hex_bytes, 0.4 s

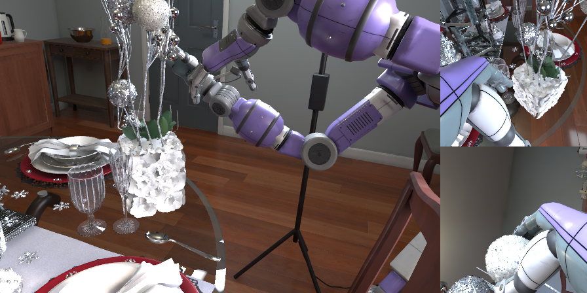R -138 126 965, -63 -64 -43, -48 -11 87, 66, tips 15 8 125, 21 89 127, 4 89 125, -12 86 122. L 17 180 723, 11 90 43, 99 -14 2, 96, tips 15 12 123, 21 -106 124, 4 -106 125, -13 -107 122. Camera 541, 2 40 92, 100 -4 0

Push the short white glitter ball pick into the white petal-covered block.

6556DC79F85F7517C575D800800800800800800800800800800800800800800800800800800000800800800800800800800800800800800800
